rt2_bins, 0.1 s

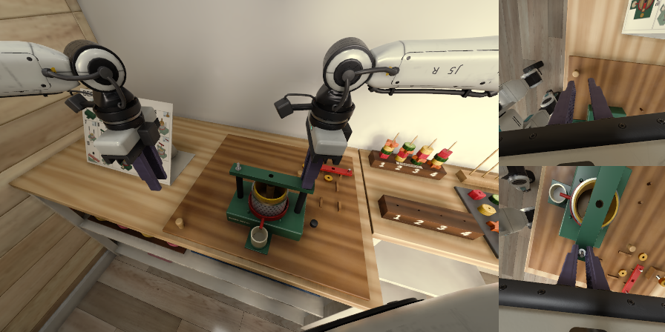R 400 -229 207, 0 -1 -100, 93 -36 1, 14. L 489 130 205, 0 0 -100, 96 -29 0, 25. Base. Head -14 45. Camera 149 -20 549, 69 -17 -71, -24 -97 0

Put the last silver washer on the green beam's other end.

0 128 128 127 128 128 128 231 128 128 128 128 128 128 204 128 128 128 128 128
